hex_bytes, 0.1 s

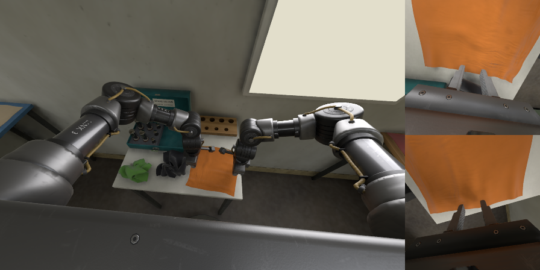R 164 705 282, 0 100 0, 20 0 98, 36. L -42 707 323, 0 100 0, -19 0 -98, 36. Base. Head 5 55. Camera 740, 0 82 57, 100 0 0

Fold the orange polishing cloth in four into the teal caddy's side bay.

801809836800800800AB57FF7FD834800800800AD1800800800800800
